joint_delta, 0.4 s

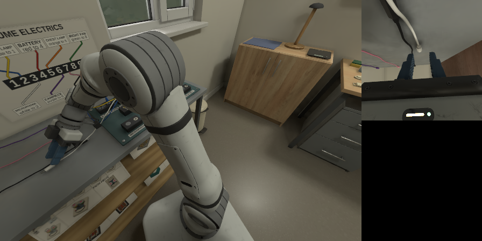R joints -33 17 106 57 67 66, 380 416 838, -38 67 -64, -87 -49 1, 30. Torso joints 212. Base. Camera -3 116 1245, 63 -29 -71, -42 -91 0

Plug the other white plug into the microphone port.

R476507516519467492500 B500500500
